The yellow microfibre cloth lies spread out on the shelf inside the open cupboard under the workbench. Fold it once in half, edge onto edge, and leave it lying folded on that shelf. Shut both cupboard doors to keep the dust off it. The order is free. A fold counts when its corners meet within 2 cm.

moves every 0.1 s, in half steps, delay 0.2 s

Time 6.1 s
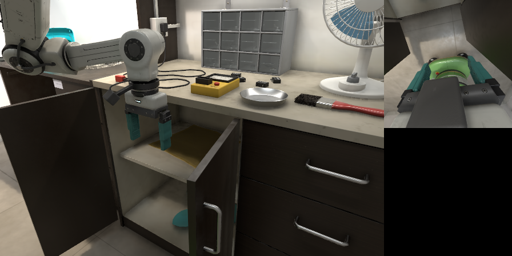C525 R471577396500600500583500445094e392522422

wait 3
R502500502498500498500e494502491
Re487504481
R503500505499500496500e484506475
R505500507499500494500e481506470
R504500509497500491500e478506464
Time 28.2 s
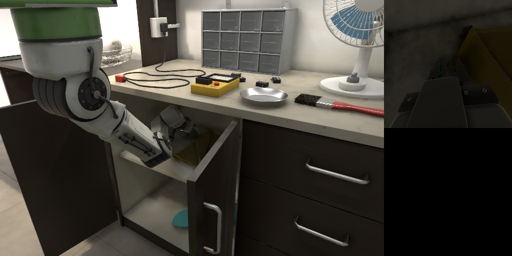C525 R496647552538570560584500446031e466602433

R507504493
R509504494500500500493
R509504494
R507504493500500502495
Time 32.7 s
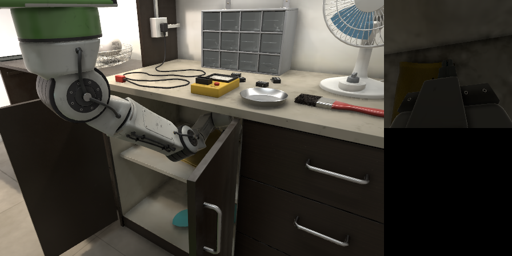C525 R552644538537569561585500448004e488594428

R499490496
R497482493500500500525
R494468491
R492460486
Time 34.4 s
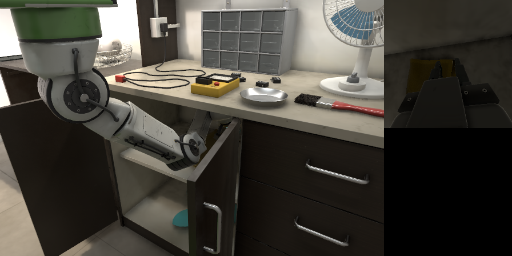C525 R546634533537570561585500448034e487602419

R409490453498500500491
R408492447498502502500
R406494444498502502495
R407496442496502501500
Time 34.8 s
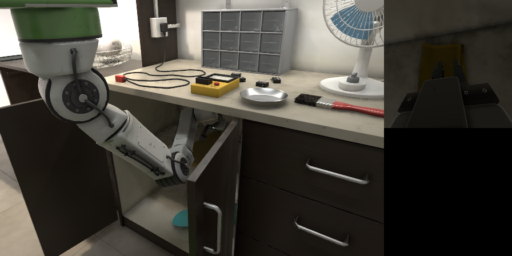C525 R527632524537570561585500448025e477613410

R409496443496500501494e445536455
R409496443498500502500e445532455
R409496441498502502496
R407498442495502503500
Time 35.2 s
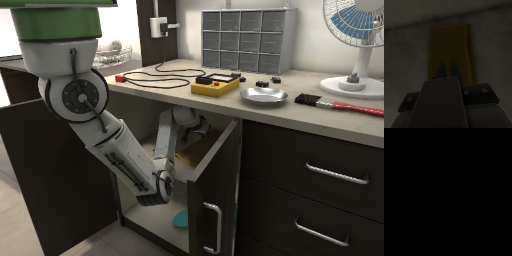C525 R508631512537571560585500447014e465621400

R407496442
R407496442
R407496442498502502491
R409494443
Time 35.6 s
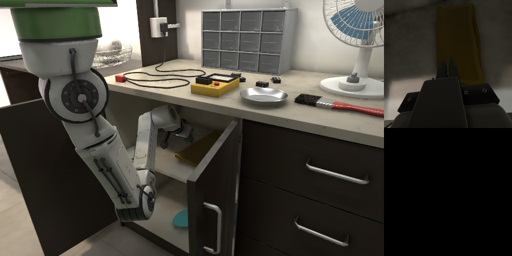C525 R489630500536573558585500447009e450626391

R407492442
R407490442500500498500
R409490443
R409488443502502498500
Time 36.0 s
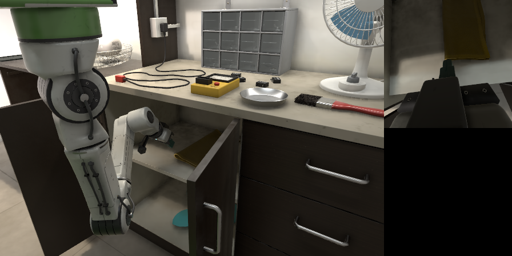C525 R470628487536574557584500446000e436628381

R411488443503502496500
R409488443503500496500e433486435
R411488443502500498500
R414488446504502499500
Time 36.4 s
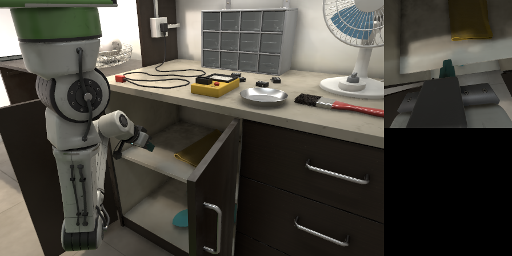C525 R451626475538572558584500445000e422626368

R421490451
R440492463502500498500
R460494474
R482498487
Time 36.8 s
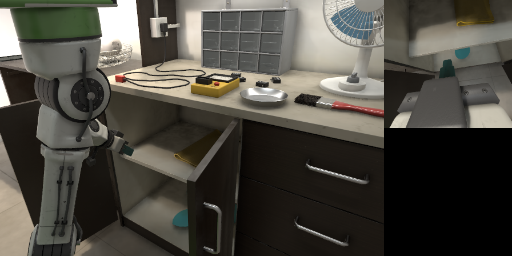C525 R434623464539570560583500445000e414622356

R494498497
hold
R500500500
hold
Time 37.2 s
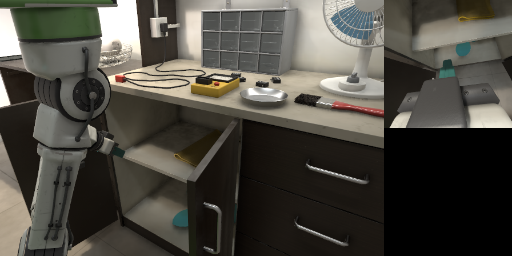C525 R430623462540570560583500445000e413622354

hold
hold
R500498500
R500494500e498494500
R500486500e498486500
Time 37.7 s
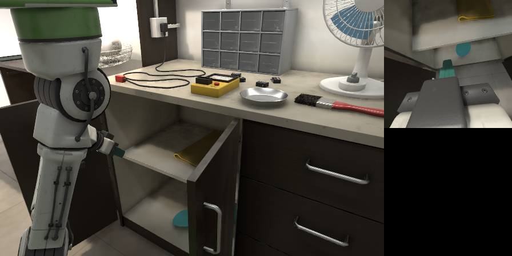C525 R430623462539570560583500445000e413622354

R500480500e498478500
R500474500e500472500
R500466500e500466500
R500460500e500460500
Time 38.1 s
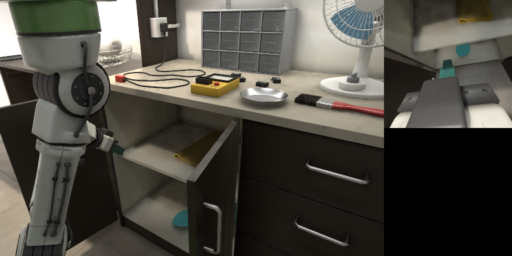C525 R430619462539570560583500445000e413618354

R500454500e502458502
R500448500e503458507
R500448500e501458506
R500452500e501458504
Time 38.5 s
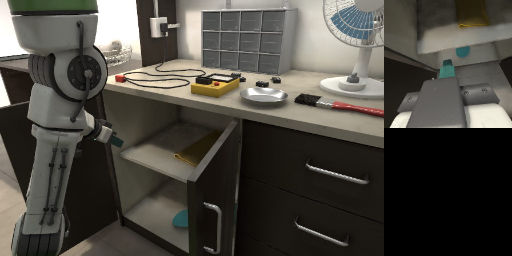C525 R430609462539570560583500445000e413609355

R500458500e500458500
R500458500e500458500
R500458500e500458500
R500456500e500458500
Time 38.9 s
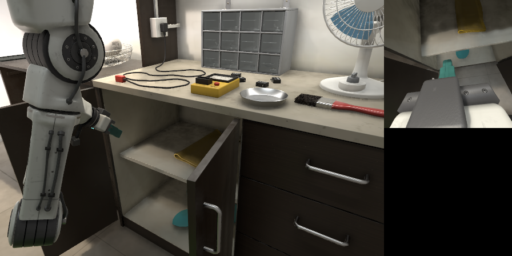C525 R430600462539570560583500445000e413601355

R500456500e500458500
R500458500e500458500
R500460500e500458498
R500458500e500458500
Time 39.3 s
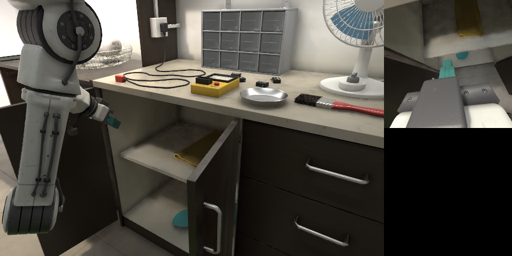C525 R430590462539570560583500445000e413592356

R500458500e500458500
R500458500e500458500
R500460500e500458498
R500458500e498456498
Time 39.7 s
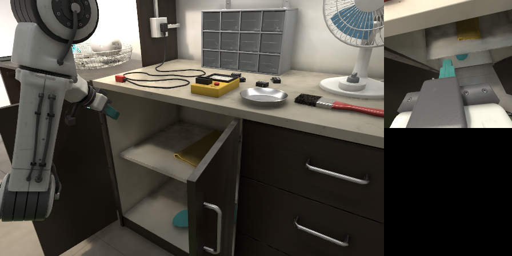C525 R430582462539570560583500445000e413583356

R500456500e500456500
R500456500e500456500
R500458500e500456500
R500454500e500458500
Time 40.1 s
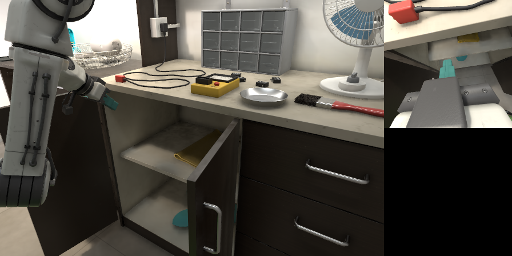C525 R430573462539570560583500445000e413574356

R500456500e500458500
R500458500e500458500
R500460500e498458498
R500456500e500458500
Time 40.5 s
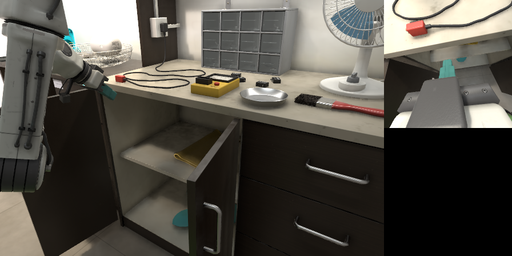C525 R430564462539570560583500445000e413565356

R500458500e500456500
R500456500e500456500
R500456500e500456500
R500456500e500456500
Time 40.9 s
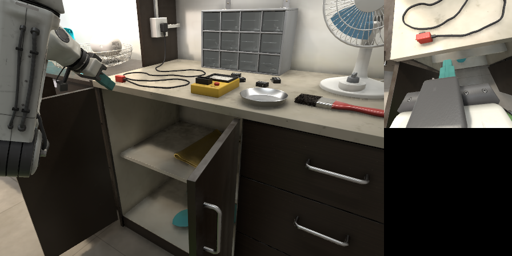C525 R430555462539570560583500445000e413556355

R500456500e500456498
R500456500e500456500
R500454500e500456500
R500456500e500456500
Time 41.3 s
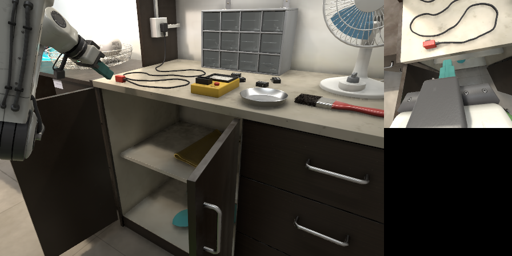C525 R430546462539570560583500445000e413547355

R500456500e500456500
R500456500e500456498
R500454500e500456500
R500456500e500456498
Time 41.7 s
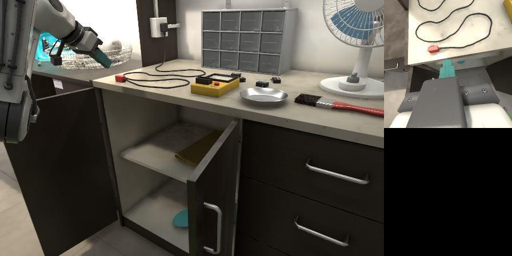C525 R430536462539570560583500445000e413537356

R500460498e499454496
R500466498e496452491
R500474500e497462493
R500482500e498476498
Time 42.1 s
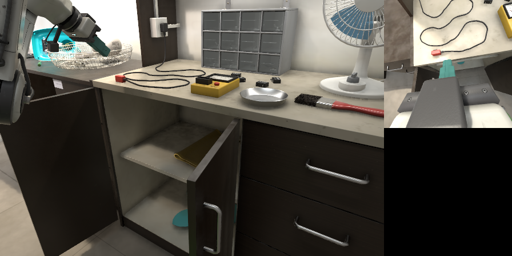C525 R430528462539570560583500445000e413528355

R500488500e500490500
hold
hold
R498500500
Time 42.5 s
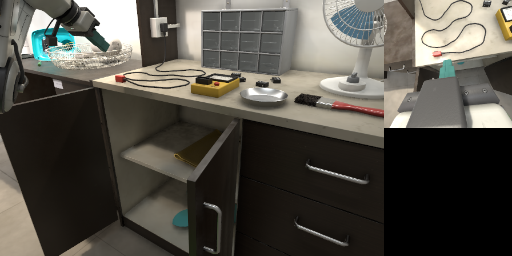C525 R430526462539570560583500445000e413524354

R488506500496500501500
R472518499491500504500
R447536499484500511500
R425550499479500516500
R413560498474500518500
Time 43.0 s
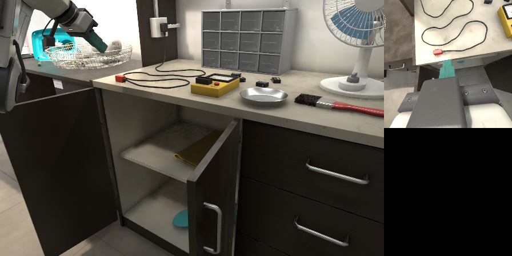C525 R426529462538573557583500445000e412525357

R409562496470500519500e477498538
R407564495470500521500
R405564495470500521500
R405562495472500521500
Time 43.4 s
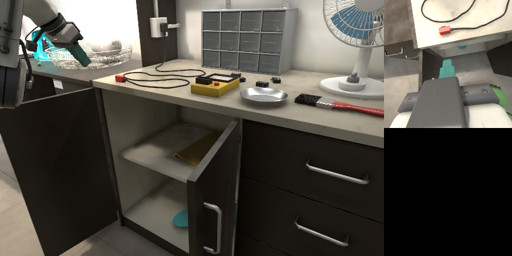C525 R408541461528587541583500444000e408525364

R405560497472500519500
R406554503472500519500
R408544516474498518500
R412528535479498516500
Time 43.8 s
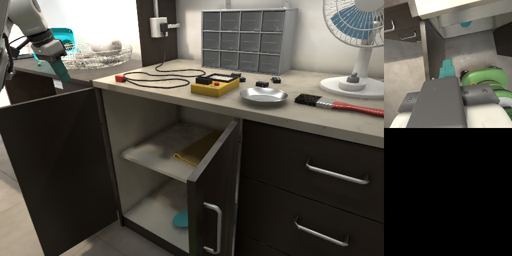C525 R388554460515596521583499444000e393519370

R415514552483500515500
R422508561486500512500
R432510559488500510500
R454526542490500508500
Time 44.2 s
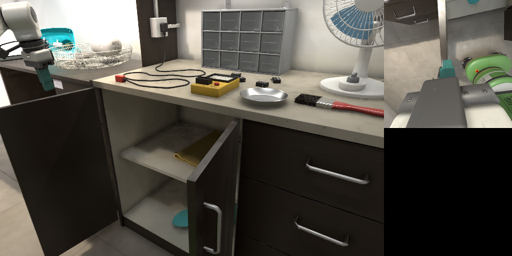C525 R370560468505600506583500444000e379508385

R474544522495500505500e501492537
R490558508e516510515
R498560500e517514505
R502548498e514512503
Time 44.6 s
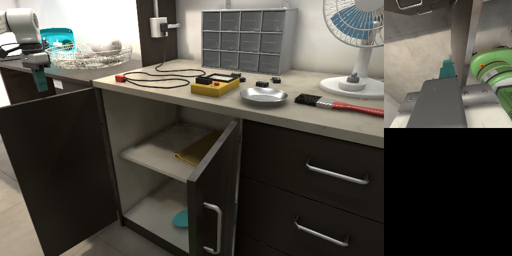C525 R361566476500600500583500445000e377504395

R502530498
R500514498
hold
hold
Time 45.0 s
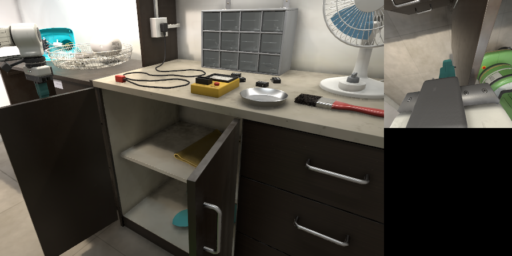C525 R361575476500600500583500445000e379506395

R502498500
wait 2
R505500495
R512500488
R525500476
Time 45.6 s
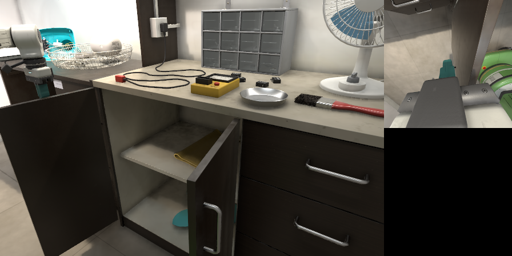C525 R361575476500600500583500445000e379506395

R535500466
R544500459
R551502454500500498500
R559502454502500498500e540538446
